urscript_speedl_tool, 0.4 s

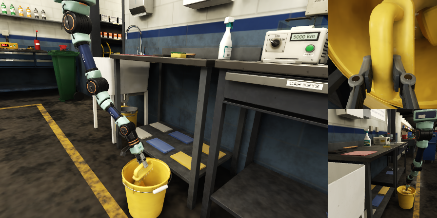R -90 615 906, 43 88 -20, -66 45 60, 24. Base. Camera 905, 1 28 96, 100 -5 0

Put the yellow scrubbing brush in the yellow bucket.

speedl(in_tool([0.004, 0.018, 0.027, 0.00, 0.00, 0.00]), a=5)
rq_move(254)
set_base([0.000, 0.000, 0.000])
